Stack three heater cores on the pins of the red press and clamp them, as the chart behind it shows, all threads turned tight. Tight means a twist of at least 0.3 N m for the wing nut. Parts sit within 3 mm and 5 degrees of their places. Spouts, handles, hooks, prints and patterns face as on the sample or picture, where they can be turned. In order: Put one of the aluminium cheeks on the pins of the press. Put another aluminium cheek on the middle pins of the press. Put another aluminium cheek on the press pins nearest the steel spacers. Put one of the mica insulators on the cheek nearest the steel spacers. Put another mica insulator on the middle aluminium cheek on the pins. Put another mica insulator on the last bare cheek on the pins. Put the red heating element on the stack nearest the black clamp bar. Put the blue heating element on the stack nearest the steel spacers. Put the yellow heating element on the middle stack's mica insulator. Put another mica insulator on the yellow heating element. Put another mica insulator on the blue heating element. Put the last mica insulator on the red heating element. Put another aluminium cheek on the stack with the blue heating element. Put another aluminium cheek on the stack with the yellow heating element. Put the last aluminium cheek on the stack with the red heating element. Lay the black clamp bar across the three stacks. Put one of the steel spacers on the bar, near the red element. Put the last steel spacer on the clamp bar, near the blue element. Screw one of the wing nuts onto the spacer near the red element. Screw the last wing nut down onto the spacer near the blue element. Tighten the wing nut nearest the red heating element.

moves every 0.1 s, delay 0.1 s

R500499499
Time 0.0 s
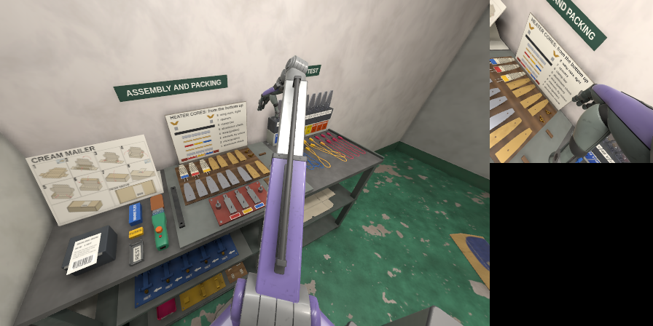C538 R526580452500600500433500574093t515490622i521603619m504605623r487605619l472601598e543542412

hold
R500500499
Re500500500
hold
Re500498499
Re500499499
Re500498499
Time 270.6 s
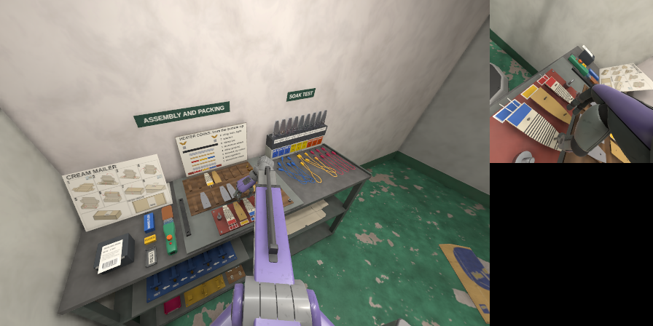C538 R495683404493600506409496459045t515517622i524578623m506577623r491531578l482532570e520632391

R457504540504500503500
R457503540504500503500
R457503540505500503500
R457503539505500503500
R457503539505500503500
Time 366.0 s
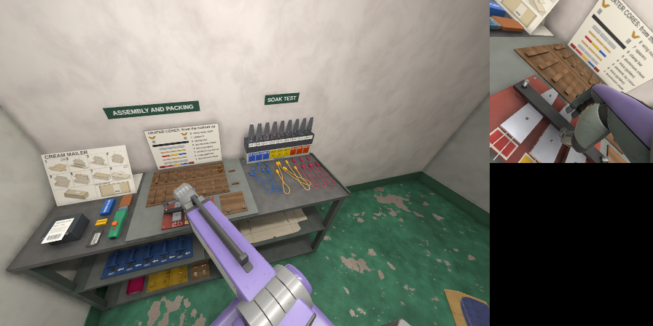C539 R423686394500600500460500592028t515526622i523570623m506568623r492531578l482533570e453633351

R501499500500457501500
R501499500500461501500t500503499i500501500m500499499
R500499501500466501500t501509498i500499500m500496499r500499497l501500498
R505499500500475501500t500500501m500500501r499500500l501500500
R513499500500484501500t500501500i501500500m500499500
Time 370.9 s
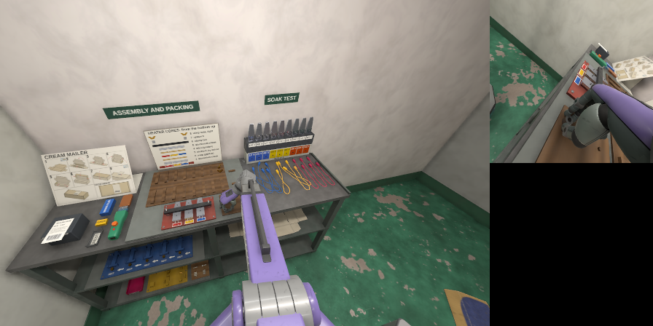C539 R476696393500600500403500476010t516535621i523561623m506559623r492530574l483531565e505642378

Rr500499496
R500496500t500507498r500499496l500500498
R501491499r500500496
R500485499l500501498
R500481499r500500497
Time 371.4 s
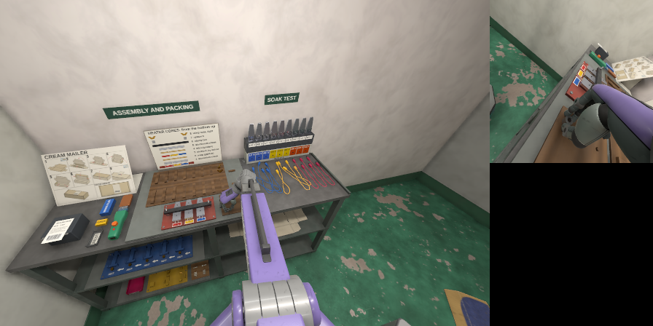C538 R479691394500600500403500477010t516535622i523561623m507559623r492529568l483530560e507637379

R495477500r500500497
R489472499r500500497
R478473498l501500500
R466478497t499507498r500500497
R455486497t499508497i500497499l501500499
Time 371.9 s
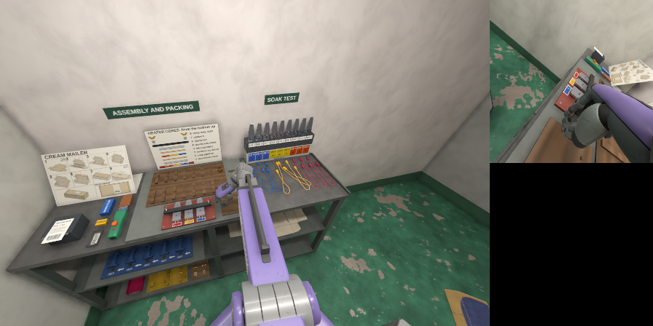C539 R469682392500600500403500476010t516535622i523561623m507559623r492529566l483531558e499630377

R447492496
R443495496t500508498m499495498
R441496496
R441496496
R441496496
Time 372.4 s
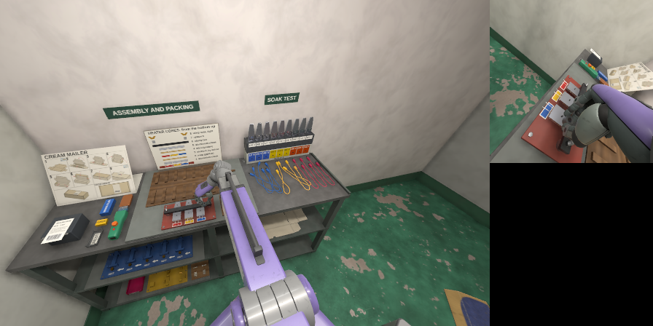C538 R447676392500600500403500477009t515535622i524560622m506559623r492529565l483531557e483625378

R441496496
R441496496
R441497496
R442497496
R446497496
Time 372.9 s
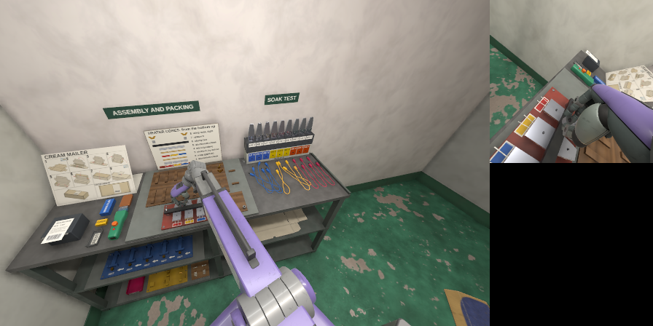C538 R418675390500600500403501477009t515535622i524560622m506559623r492529565l483531557e459623379

R452498496
R463501498
R475503498
R487505499500500500500
R496505500
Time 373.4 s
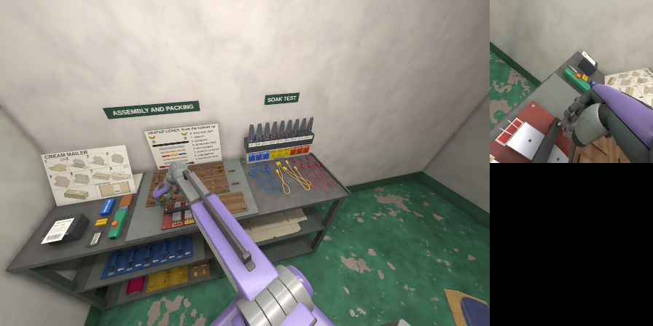C538 R399675389500600500403500477009t515536622i524560622m506559623r492529565l483531557e441624379

R500506500
R501505500500500501500
R501504500
hold
hold
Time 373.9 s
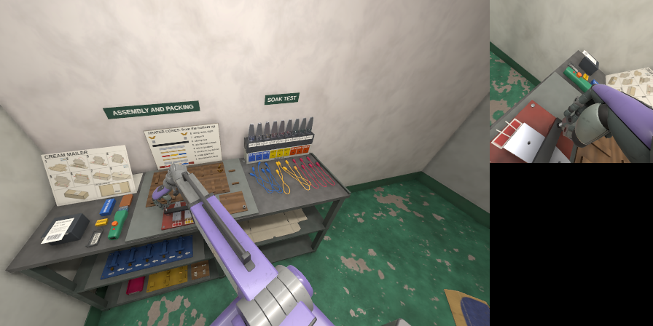C538 R398678389500600500403500477009t515535622i524560622m506559623r492529565l483531557e439626379

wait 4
R502498500
hold
hold
hold
R501501499
R501503499
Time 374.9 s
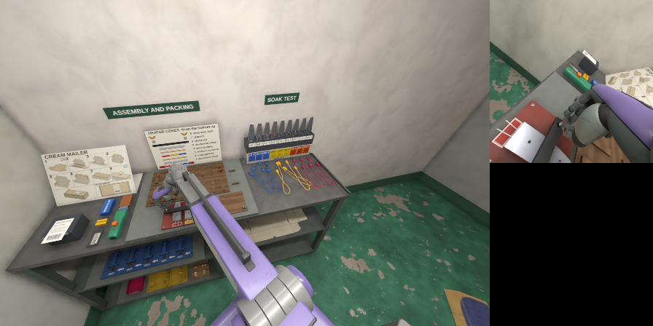C538 R399678389500600500403500477009t515535622i524560622m506559623r492529565l483531557e440626379

R501503499
R501503500
R501503500
R501503500
R501504500
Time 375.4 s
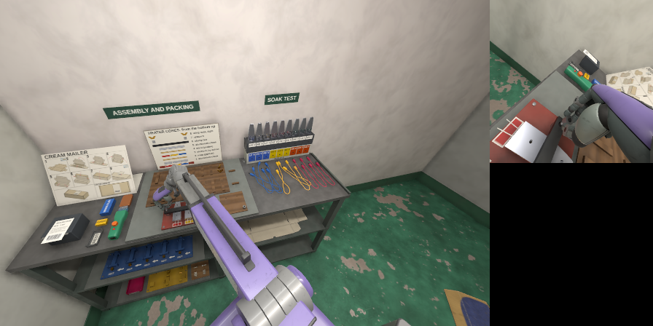C538 R399680389500600500403500477009t515535622i524560622m506559623r492529565l483531557e440628379

R501506500
R501507499
R501507499
R501507499
R501506500
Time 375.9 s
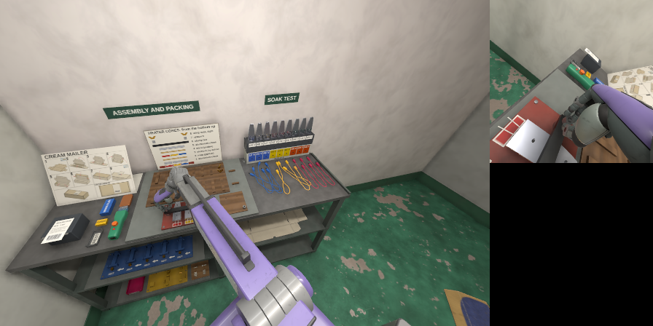C538 R399683389500600500403500477009t515536622i524560622m506559623r492529565l483531557e440630379

hold
R501501500
hold
hold
Rt500503499i499499500m500497499
R501499500t501500500i500499500m500499500r500500501
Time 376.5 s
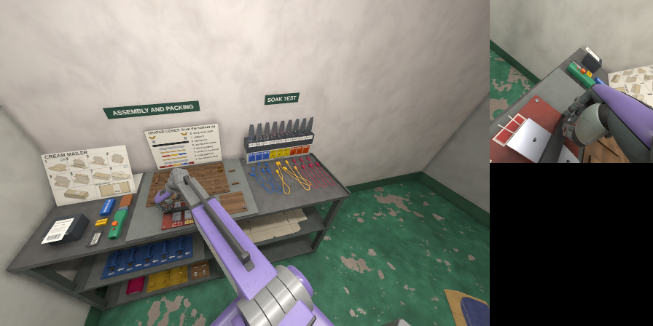C538 R399684389500600500403500477010t515535622i524561622m506559623r492529565l483531557e440632379

Rt500499500i500501500m500501500r500500501
Rr500500499
Rt500499500i500501500m500501500r500500499
Rt500499500i500502500m500502500
Rt500494500i500505500m500506500r499500500l500500501
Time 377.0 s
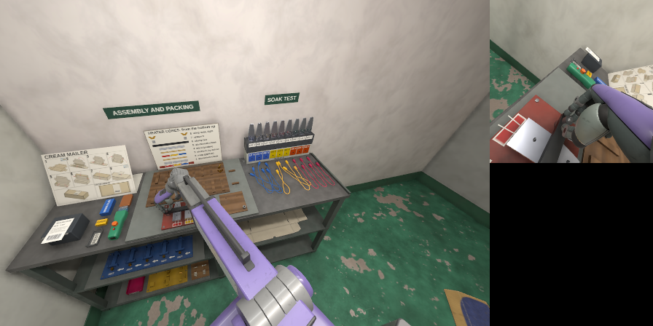C538 R399684389500600500403500477013t515534622i524562622m506561623r493529565l483531557e440632379

Rt499492499i500507500m500507499r499500504l499500502
Rt499492500m500505500r499502509l499500508
Rt500497500l500500506
R501495500i500500501r500502507l500501509
R501487500t500502500r500501505
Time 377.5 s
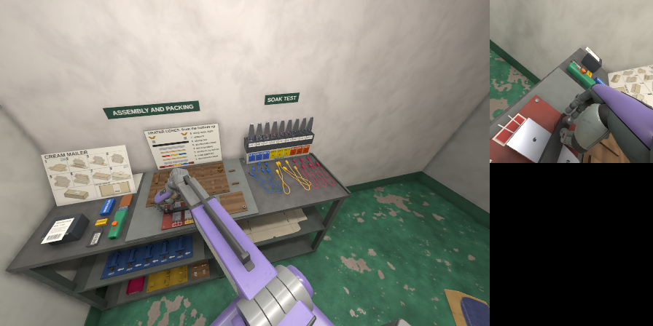C538 R399684389500600500403500477028t515526622i524569623m506568623r492530574l482531564e440632379

R505483500i500498500r500501503l500501502
R512483501t500501500l500501502
R524488502l500501503
R538493504
R550496505
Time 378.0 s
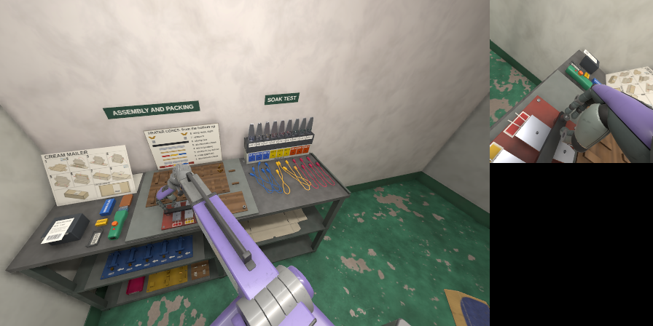C538 R405678390500600500403500477025t515527622i524567623m506568623r492532578l482532570e444627379

R558498506
R562499506
R564500507
R564500507
R564499507
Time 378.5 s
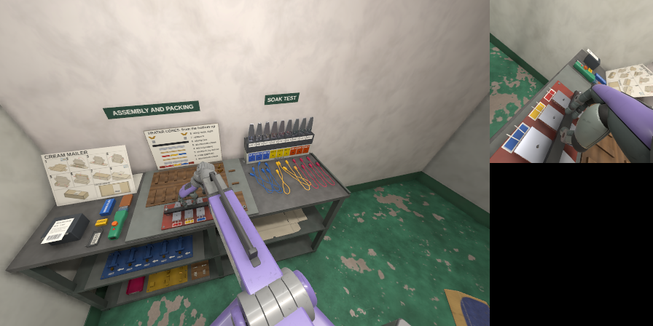C538 R436678393499600500403499477025t515527622i524567623m506568623r492532578l482532570e472626380

R563499506
R563499506
R563501507
R564503507
R563505507
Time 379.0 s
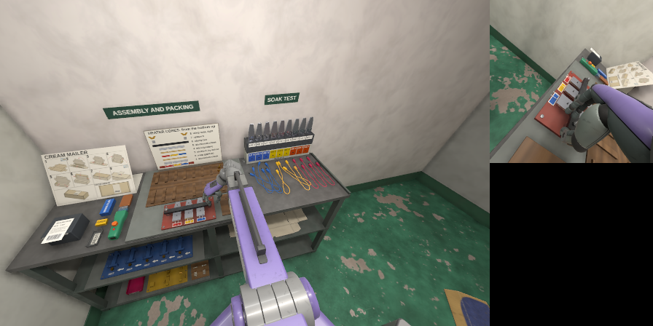C539 R464681394499600500403499476025t515527622i524567623m506568623r492532578l482532570e495630380

R563507507
R561509507
R560510507
R552510506
R541511505
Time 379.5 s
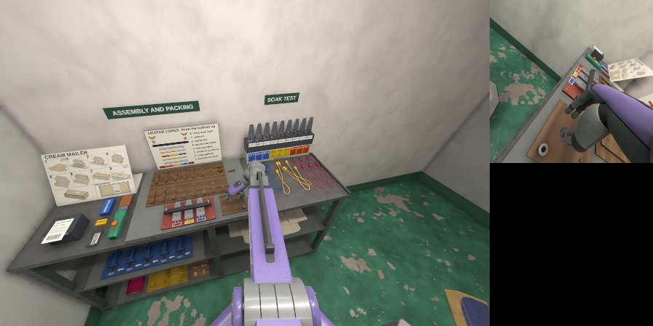C539 R492685398499600500403499476025t515527622i524567623m506568623r492532578l482532570e518633383

R526511503
R513511501
R504509500
R501506500
R500503500
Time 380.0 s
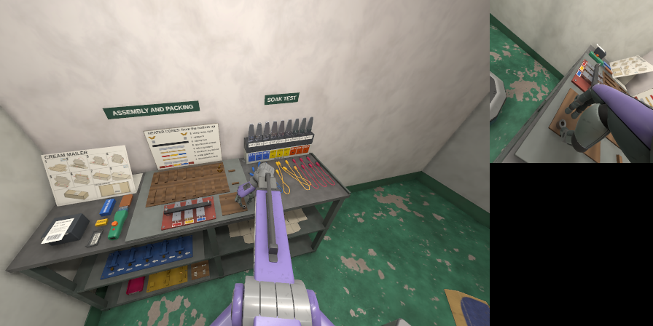C539 R499690398500600500403500476025t515527622i524567623m506568623r492532578l482532570e523637384

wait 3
R500500500
hold
R499501500
hold
hold
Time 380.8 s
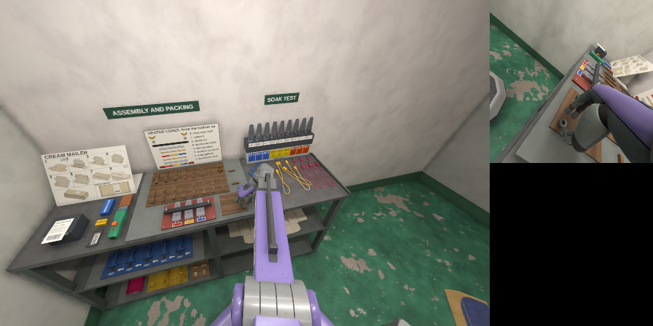C539 R499691398500600500403500476025t515527622i524567623m506568623r492532578l482532570e523637384

hold
R500505499
R500511499t500501500i500499500m501498500
R500514499t500504500i500496500m501494500
R500512500t500504500i500496500
R500507500t500504500i500495500m500494500
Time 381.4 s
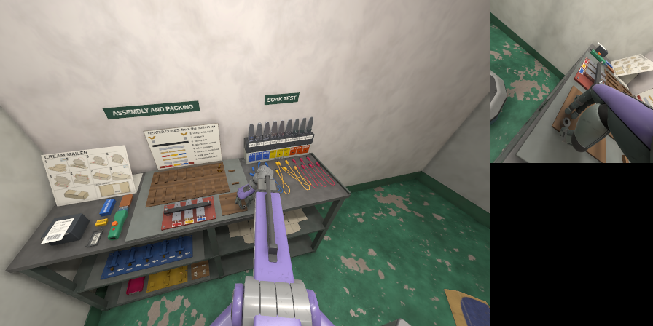C539 R499694398500600500403500476022t515529622i524566623m507565623r492532578l482532570e523640384

Rt500504500i500496499m500494499
Rt500504500i500496499m500494499
Rt500504500m500494500
Rt500501500i500503501m499500500
Rt501506497i499501500m499498498r500499498l501500499
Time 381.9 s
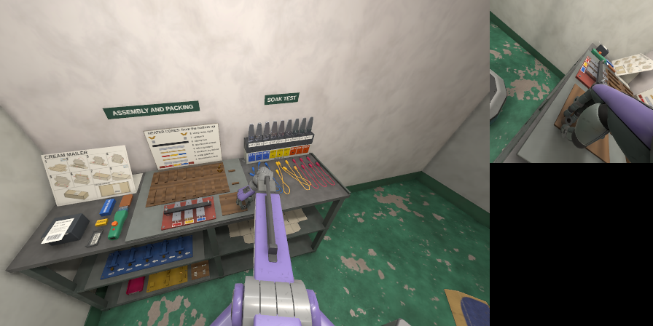C539 R499696398500600500403500476011t515533622i524560622m507557624r492532578l482532570e523642384

Rt501510496i499498499m499496497r500499496l501499496
Rt500505498i499498499m500497498
Ri500497500m500497499r500499496l501499496
Rr500499496l501499496
Rr500499496
